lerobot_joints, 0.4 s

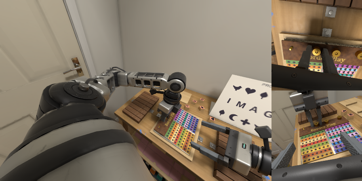R joints 61 31 -79 96 -54 41 -68, 392 82 85, -18 92 -34, 98 19 0, 110. L joints 55 56 -59 122 75 -100 160, 364 226 44, 0 0 -100, 98 19 0, 26. Torso joints 407. Base. Head 57 38. Camera 87 72 433, 43 66 -62, 84 -54 0
{"right_j1.pos": 60.7, "right_j2.pos": 31.0, "right_j3.pos": -78.7, "right_j4.pos": 96.3, "right_j5.pos": -54.3, "right_j6.pos": 41.2, "right_j7.pos": -68.5, "right_grip.pos": 100, "left_j1.pos": 54.9, "left_j2.pos": 56.3, "left_j3.pos": -59.0, "left_j4.pos": 122.2, "left_j5.pos": 74.5, "left_j6.pos": -100.5, "left_j7.pos": 160.5, "left_grip.pos": 24, "t1.pos": 407.4, "forward.pos": 0.0, "left.pos": 0.0, "turn_left.pos": 0.0, "pan.pos": 57.0, "tilt.pos": 38.0}

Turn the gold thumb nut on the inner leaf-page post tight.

{"right_j1.pos": 60.7, "right_j2.pos": 31.0, "right_j3.pos": -78.7, "right_j4.pos": 96.3, "right_j5.pos": -54.3, "right_j6.pos": 41.2, "right_j7.pos": -68.5, "right_grip.pos": 100, "left_j1.pos": 54.5, "left_j2.pos": 56.1, "left_j3.pos": -58.5, "left_j4.pos": 122.2, "left_j5.pos": 74.4, "left_j6.pos": -100.7, "left_j7.pos": 165.9, "left_grip.pos": 24, "t1.pos": 407.4, "forward.pos": 0.0, "left.pos": 0.0, "turn_left.pos": 0.0, "pan.pos": 57.0, "tilt.pos": 38.0}
